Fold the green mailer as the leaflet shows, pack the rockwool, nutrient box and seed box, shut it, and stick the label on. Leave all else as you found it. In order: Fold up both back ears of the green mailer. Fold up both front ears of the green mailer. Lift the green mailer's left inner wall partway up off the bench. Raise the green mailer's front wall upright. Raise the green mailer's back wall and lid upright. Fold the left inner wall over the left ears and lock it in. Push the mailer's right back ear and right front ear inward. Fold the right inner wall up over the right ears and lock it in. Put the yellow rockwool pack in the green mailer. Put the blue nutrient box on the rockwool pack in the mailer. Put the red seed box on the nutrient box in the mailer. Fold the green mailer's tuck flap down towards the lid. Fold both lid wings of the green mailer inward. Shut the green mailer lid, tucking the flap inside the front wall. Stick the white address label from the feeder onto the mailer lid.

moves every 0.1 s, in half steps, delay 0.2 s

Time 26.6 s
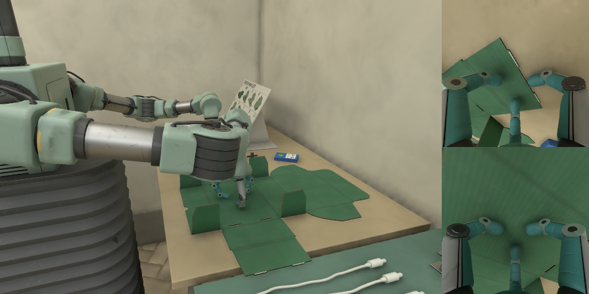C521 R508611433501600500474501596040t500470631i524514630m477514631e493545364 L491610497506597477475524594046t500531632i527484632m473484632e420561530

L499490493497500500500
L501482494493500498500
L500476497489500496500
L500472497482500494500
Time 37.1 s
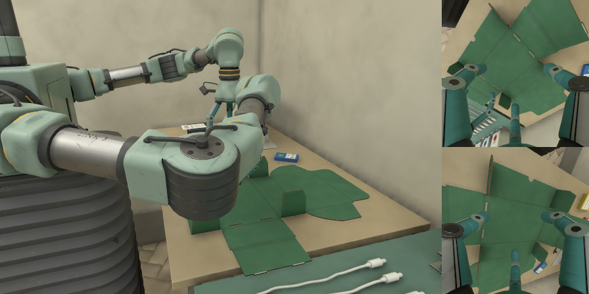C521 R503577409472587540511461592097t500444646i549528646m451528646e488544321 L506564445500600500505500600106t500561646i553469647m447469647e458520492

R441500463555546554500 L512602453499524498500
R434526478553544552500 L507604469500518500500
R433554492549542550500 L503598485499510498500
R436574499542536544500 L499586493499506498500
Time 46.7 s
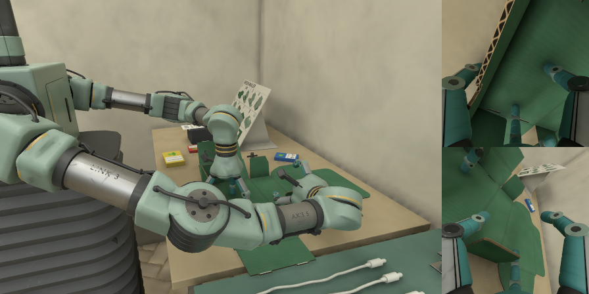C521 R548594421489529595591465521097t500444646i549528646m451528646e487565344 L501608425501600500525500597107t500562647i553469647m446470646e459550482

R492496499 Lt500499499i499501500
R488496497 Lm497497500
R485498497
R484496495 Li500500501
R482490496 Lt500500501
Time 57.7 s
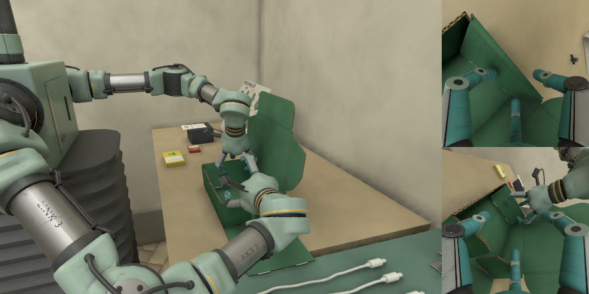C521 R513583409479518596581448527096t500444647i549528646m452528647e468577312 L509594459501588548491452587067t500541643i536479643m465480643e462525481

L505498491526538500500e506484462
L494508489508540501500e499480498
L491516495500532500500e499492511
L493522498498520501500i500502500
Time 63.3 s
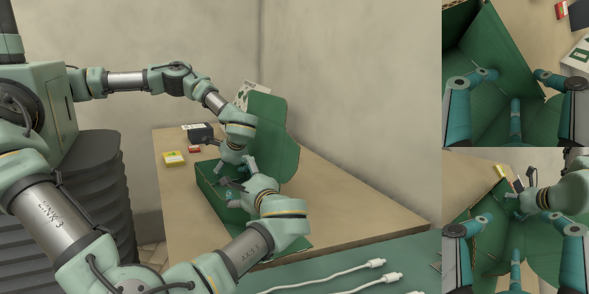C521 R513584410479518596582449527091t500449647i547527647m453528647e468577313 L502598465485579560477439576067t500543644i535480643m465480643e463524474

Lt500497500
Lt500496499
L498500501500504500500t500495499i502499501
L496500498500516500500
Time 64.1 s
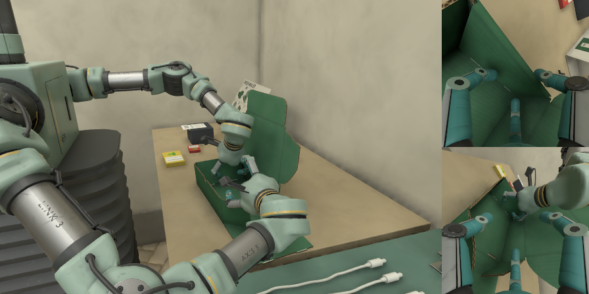C521 R513584410479518596582449527091t500449647i547527646m453527647e468577313 L502599464492580560488440579068t500543644i536478644m465480643e463523477

L495502504502550499500
L495504506503546498500t500493499
L495504509502542499500t500492499i507505502
L496504511503540500500t500491498i510507502
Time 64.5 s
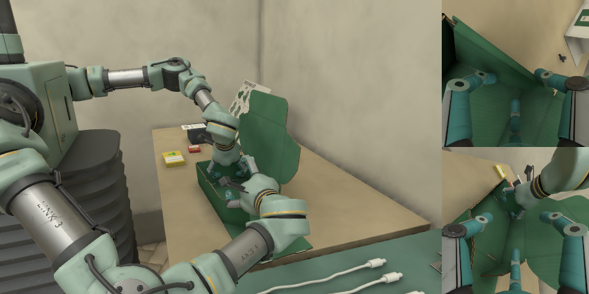C521 R513584409479517596582449527091t500448647i547527646m453528647e468577313 L502599464509580559509440580067t500545644i529474642m465480643e461521482

L497504512503538500500t500490498i513508504
L497504512504534499500t500489498i516509504
L496502511506530498500t500488497i520510504
Lt500487497i523511505
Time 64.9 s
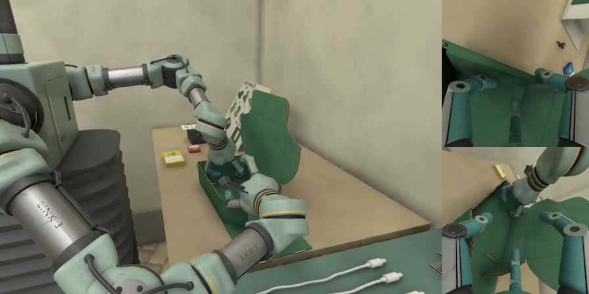C521 R513584410479517596582449527091t500448647i547527646m453528647e468578313 L502599465520581556523441577066t500545644i524473640m465480643e459519487

Lt500486497i525511505
Li527511505
Lt500486496i528511503
L495504504506508501500t500486496i528510502
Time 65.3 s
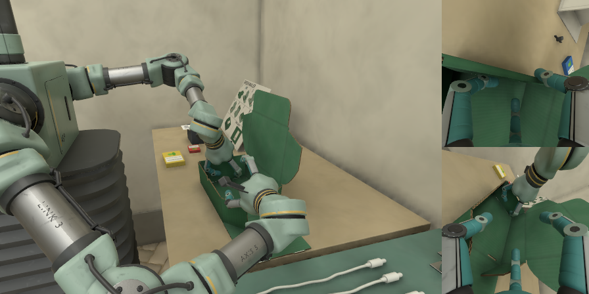C521 R513584410479517596582449527091t500448647i547527646m453528647e468578313 L502599466524580555527440575064t500544644i527476642m465480643e459518489

Li525507501
L497502502506508501500i526507501
L502498503509514495500i527507500
L506496505513518490500t500486496i528508500
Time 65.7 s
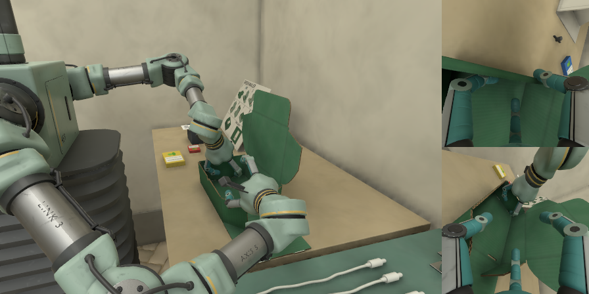C521 R513584410479517596582449527091t500448647i547527647m453528647e468578313 L502599466525580555527440575065t500542644i530477643m465480643e459518489

L507492502511522491500i529508500
L506492501509522495500i529508501
L504494499508522497500i530509501
L503498498507520499500
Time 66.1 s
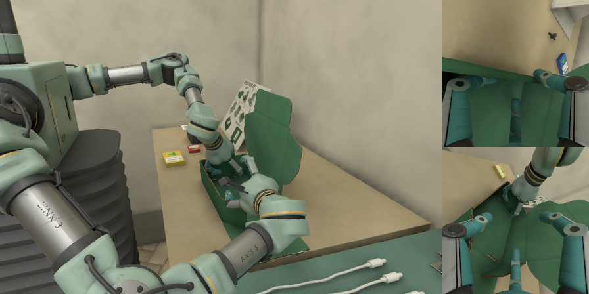C521 R513584410479517596582449527091t500448647i547527647m453528647e468578313 L504597466532577555528437572066t500543644i531476642m465480643e459517489

L502504499507518499500t500485495i531510500
L502508499t500484495i532510501
L500512500i533510501
L500514500t500483494i534510500
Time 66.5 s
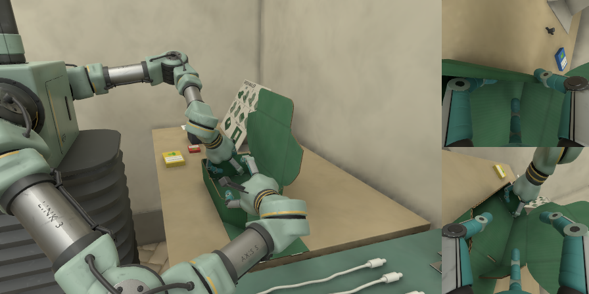C521 R513584410479517596582449527091t500448647i547527647m453528647e468578313 L505597465535577553531437571066t500544644i531477642m465480643e458517490

L497514500508512501500t500482494i535510500
L496514501508514504500i536511500
L496514501506514505500t500481494i537511500
L494514502t500480494i538511500
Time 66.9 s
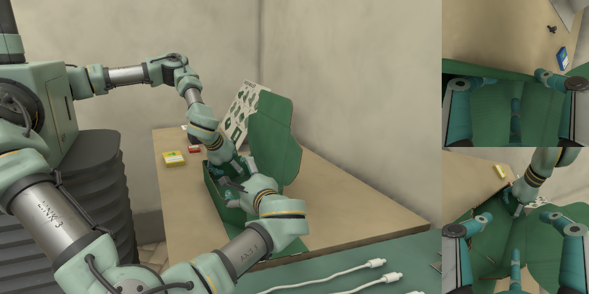C521 R513584410479517596582449527091t500448647i547527647m453528647e468578313 L505599466534578553531438572066t500545644i531477642m465480643e459518490

L494514502508512504500t500479493i539511499
Lt500478493i540511499
Li542511499
Lt500477492i543511498
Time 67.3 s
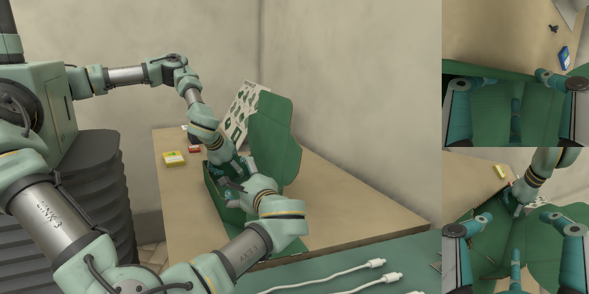C521 R513584410479517596582449527091t500448647i547527647m453528647e468578313 L505599466533578552532438572066t500545644i530478643m465480643e458519490

Li544511498
L497512502508508501500t500476492
L506506505510482500500t500475492i545511497
L517498509513454497500i546511497
L517484509514454495500
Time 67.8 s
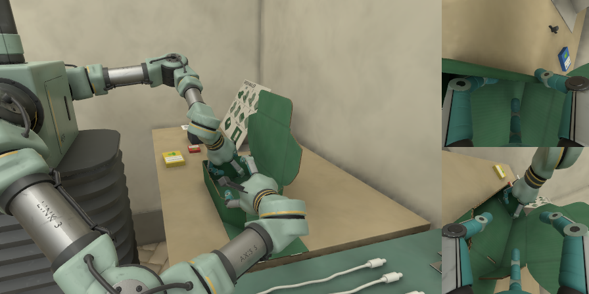C521 R513584410479517596582449527091t500448647i547527647m453528647e468578313 L506599466531578554529438573066t500543643i532477643m465480643e459519489

L511472504515476493500t500479493
L501470494512516496500i538513496
L494478489509544498500t500485494i533514495
L493496491505556504500t500487495i530515495
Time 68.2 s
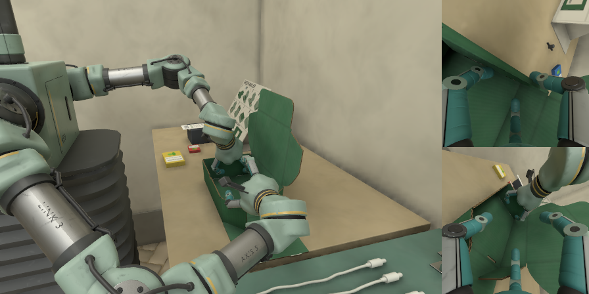C521 R513584410479517596582449527091t500448647i547527646m453528647e468578313 L508595466521575563510435575068t500535642i544475644m465480643e461518482

L492510493503554508500t500486495i528517495
L493518498506546508500t500486495i527517496
Rt500499500i502501500m497501499 L493520498505538506500t500485495i522517496
Rt500499500m496501499 L493520498506530505500t500483495i521517497
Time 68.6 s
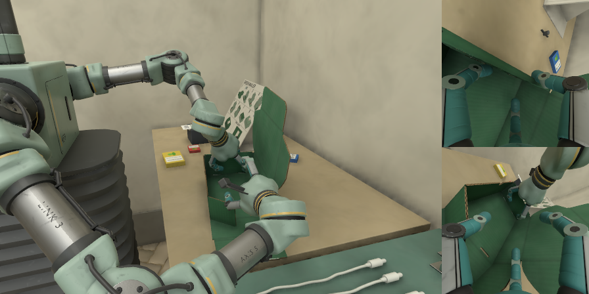C521 R513585410479518596581448527092t500445647i547527646m455528647e467578313 L508595465535576555528436571073t500541643i545477644m465480643e459516488

Ri501501500m495501499 L496518498508522504500i520517497
Rm494501499 L498514497t500479494i520517497
Rm493501499 L498514497t500478494i519517498
L498514497508512504500t500477493i517517498
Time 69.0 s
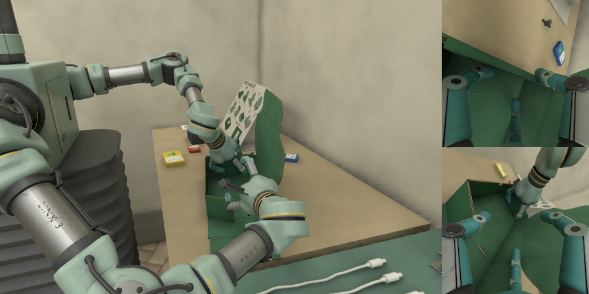C521 R513585410479518596581448527094t500444647i548528647m455527647e467578312 L509598466539577551534436569073t500545644i543478644m465480643e458518490

Rm493501500 L495514496506512505500t500476493i516518498
Rm493502500 L495512496506512508500i515518498
L493510498t500475492i514518498
L493510498506512505500t500474492i513518498
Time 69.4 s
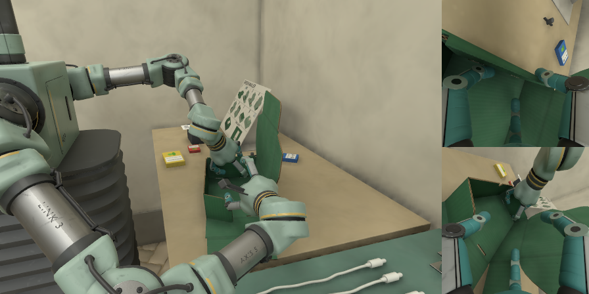C521 R513585410479517596581448527095t500444647i548528647m452527647e467578312 L509599466538577551536437569073t500546644i542478644m465480643e458519490

Rm495503499 Lt500473491i512518498
Rm496503499 Lt500472491i511518498
Lt500471491i510519498
Rm497503499 Li509519499
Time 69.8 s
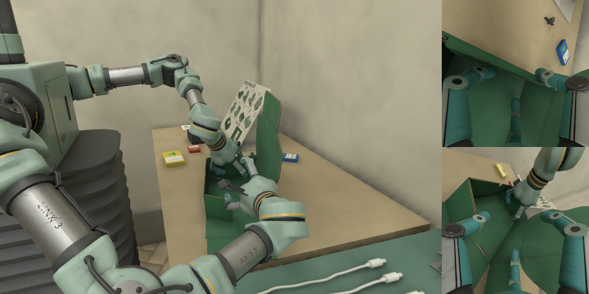C521 R513585410479517596581448527096t500444647i548528647m450527647e467578313 L509599466537578551537438569072t500546644i541478644m465480643e458519490

Lt500470490i508519498
Rm498503499 Lt500469490
R495490496499498498500 Li507520498
R487478487497498500500t500499500 Lt500468489i506520498
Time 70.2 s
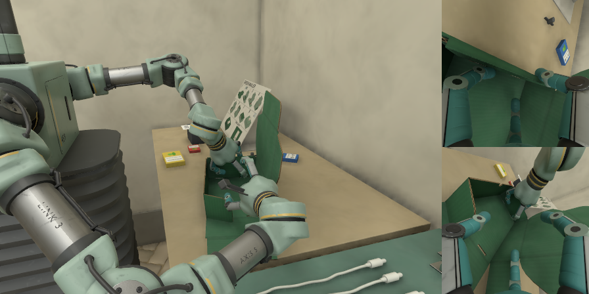C521 R513585410479517596581448527096t500445647i548528647m450527646e467578313 L509599466537578551537438569072t500545644i541478644m465480643e458519490

R480472465488498497500m498503500 Li505521498
R477474442474500495500m499503500 Lt500468489i504521498
R475496428457500490500m501505500 Li503521498
R466524430446500489500 Li502521498
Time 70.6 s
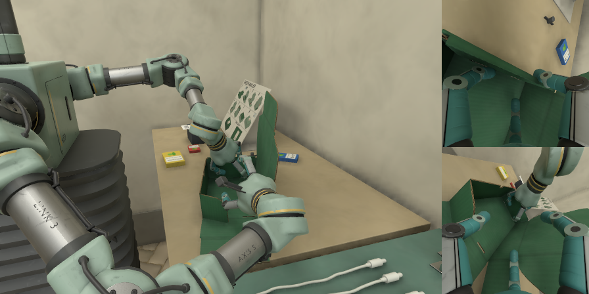C521 R510583405478523595581450531098t500444647i548528647m447526646e466574307 L509599465537578551538438568069t500541643i541478644m465480643e458519490

R464554447446498489500m503506501 Lt500474491i501522498
R464572467453498491500m502500501 Lt500484494i499519497
R476574486468498495500m502498500 Lt500486495i498519497
R486566498m501497500 Lt500489496i497519497
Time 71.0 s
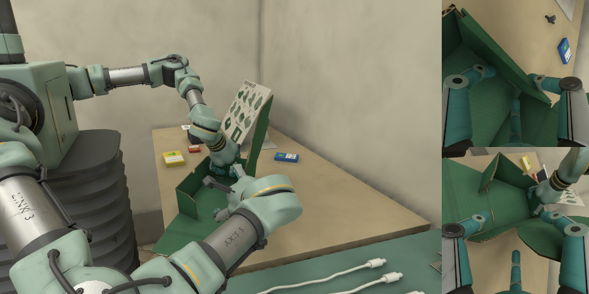C521 R505590395480551584578456545098t500444647i548528647m450531647e465564298 L508600465537578550539438568061t500529640i542481644m465480643e458519490

R494552505 Lt500491497i496519497
R496538505 Lt500493498
R498526504 L497500500504506499500t500495499i496518497
R497520502 L497500500t500496499i496517497
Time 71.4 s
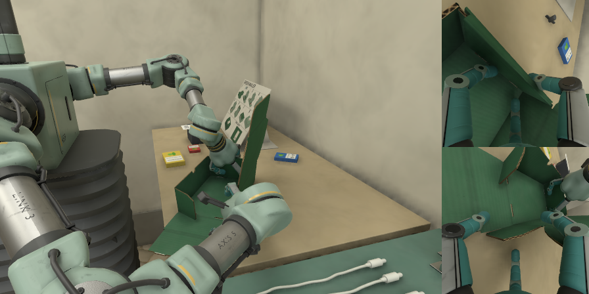C521 R504601394481557580577459548097t500444647i549528647m451528647e464566298 L508601465537578551539438568061t500530641i540483644m465480643e458519490

R498512501 Lt500497499i494513497
R498512501t500499500 Lt500498499
Lt500499499i494510497
Rt500497500 Lt500499500i495508498
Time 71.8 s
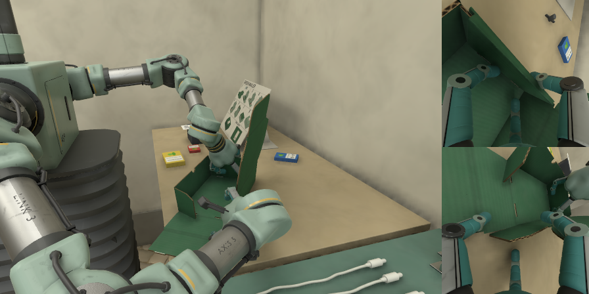C521 R503602394480557580578460549095t500446647i549528647m451528647e464567299 L508601465537578551540437567061t500534642i538487643m465480643e459519490

Rt500496500 Lt500500501i496506498
Rt500495500 Lt500501500i497504499
Lt500501500i498503499
R499504498t500494500 Lt500501500i499501500
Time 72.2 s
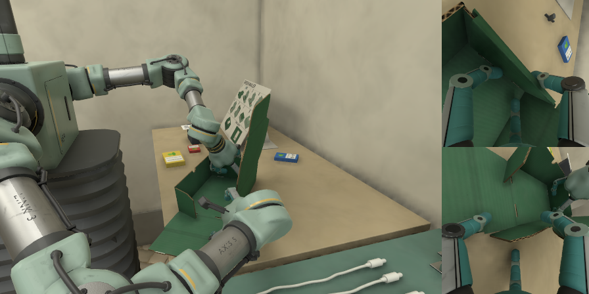C521 R503602394479557579578460549094t500447646i549528646m451528647e464567299 L508601465538577551541437566060t500537643i534489642m465480643e459520489

R495494491 Lt500502500i500499500
R490484477t500493501 Li501498501
R481480459 Lt500502500i502497501
R470480442 Lt500502500i503496501
R455482429t500502500 Li502494501
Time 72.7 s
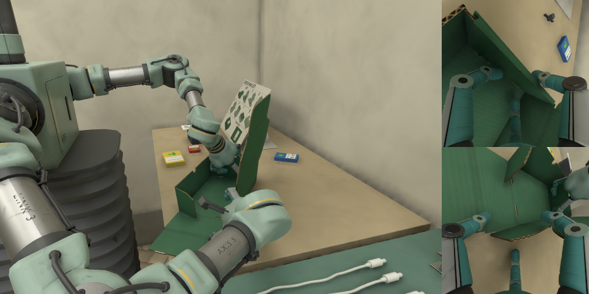C521 R503602392480557579578460548098t500442647i549528647m451528647e463565296 L508601465538577551541436566061t500539643i534488642m465480643e459519489

R441484434503498500500t500504499 Li501494500
R426482466508498501500 Li500495500
R418482505512496503500t500502500
R421488536514496505500
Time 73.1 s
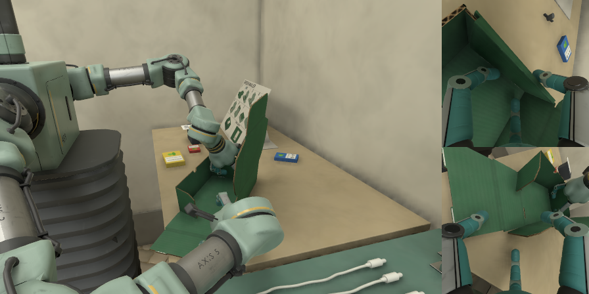C521 R496599381480557580577459548097t500443647i548528647m451528647e454560285 L508601465538577551541436565065t500541643i536481643m465480643e459519489

R436496545511496504500
R458510543
R473520536 L498498501
R487524523
